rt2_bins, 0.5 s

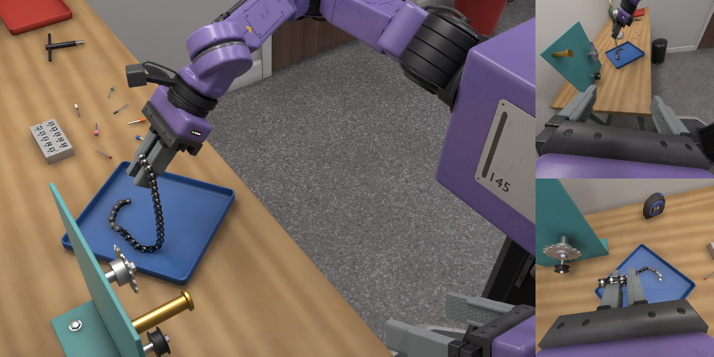R 512 -385 147, 67 -4 -74, -6 -100 0, 14. L 396 53 219, 19 -86 -47, -93 -1 -36, 94. Camera 724 232 766, -41 -58 -71, -81 58 -1

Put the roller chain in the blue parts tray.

0 93 104 80 131 177 129 254 128 128 128 128 128 128 0
